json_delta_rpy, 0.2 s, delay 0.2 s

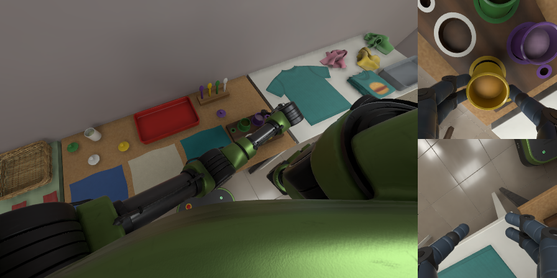R 223 -657 163, 0 0 -100, 32 95 0, 50, tips 0 -34 146, 12 33 147, -12 33 147. L 382 -421 96, 0 0 -100, 82 -58 0, 47, tips 0 34 146, 12 -31 147, -12 -30 146. Base. Camera 91 -19 795, 40 -10 -91, -25 -97 0

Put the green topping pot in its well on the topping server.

{"left": {"position": {"x": 0.1, "y": 0.2, "z": -4.7}, "grip": 0.26}}
